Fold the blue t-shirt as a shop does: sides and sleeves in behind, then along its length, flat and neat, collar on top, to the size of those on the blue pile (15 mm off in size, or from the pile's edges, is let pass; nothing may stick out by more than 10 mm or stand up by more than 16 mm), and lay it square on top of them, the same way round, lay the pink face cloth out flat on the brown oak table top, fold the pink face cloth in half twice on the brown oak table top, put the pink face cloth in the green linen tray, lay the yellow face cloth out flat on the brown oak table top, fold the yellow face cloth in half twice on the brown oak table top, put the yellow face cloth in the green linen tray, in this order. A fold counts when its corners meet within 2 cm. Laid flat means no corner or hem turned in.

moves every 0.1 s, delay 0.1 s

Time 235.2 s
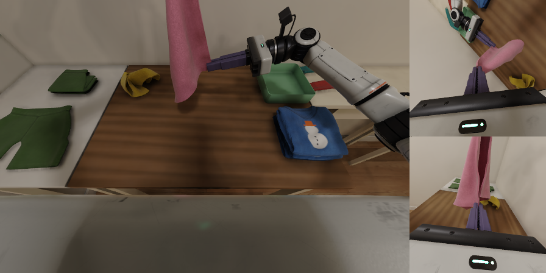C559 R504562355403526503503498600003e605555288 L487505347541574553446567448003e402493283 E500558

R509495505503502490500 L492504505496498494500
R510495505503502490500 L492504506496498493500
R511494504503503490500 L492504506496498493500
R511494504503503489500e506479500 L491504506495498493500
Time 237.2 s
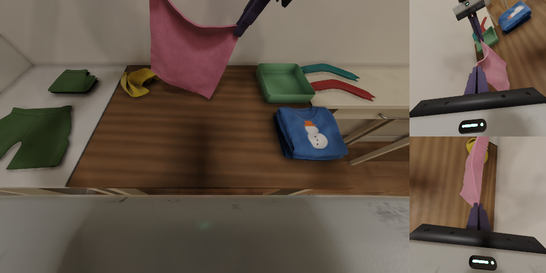C559 R525542366464586535508465593003e600511292 L471521363575554537497559419003e386518281 E500558

R505489504504503488500 L497509507496498492500
R505489504504503489500 L497509507495498493500
R504489503503503489500 L498510507495498493500
R503489503503502490500 L499509507496498493500
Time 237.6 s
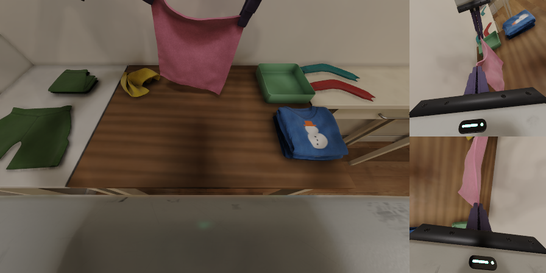C559 R527537368483589542505458591003e592502293 L470526367581547535507552415003e385524281 E500558

R503490504503502491500 L498508506497498494500
R503491504503502491500 L499508505497499494500
R502492503503502491500 L499508505496499494500
R501492502503502493500 L500507505497499495500
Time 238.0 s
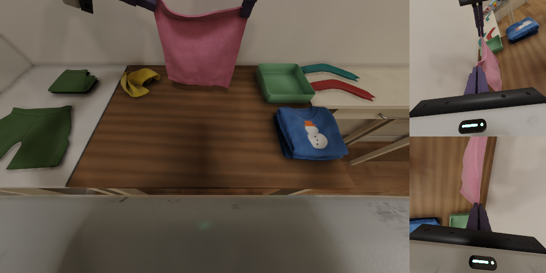C559 R528533369495589545502455589003e587498293 L469529369584542535512547413003e384527281 E500558

R501495501502501496500
L501500501499500499500
R500500500500500500500 L500500500
hold
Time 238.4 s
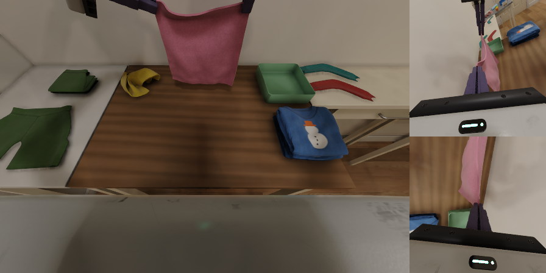C559 R528531370500588547501453588003e584496293 L470531370585540534515545412003e385529282 E500558

hold
hold
hold
hold
